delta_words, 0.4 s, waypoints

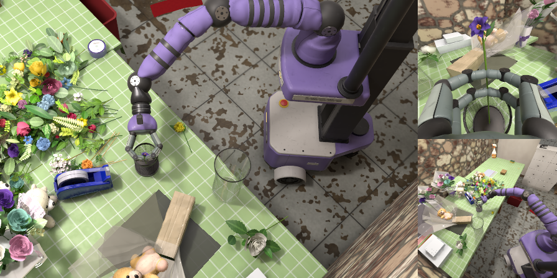R -120 1411 592, 10 32 -94, -100 2 -10, 0, tips 18 -7 129, 18 5 130, -18 6 130, -18 -6 130. Camera 1541, 5 90 43, 100 -6 0

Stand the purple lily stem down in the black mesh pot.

R left 1 down 1 away 1 open 73t500452520i500548520m500546519r500454519
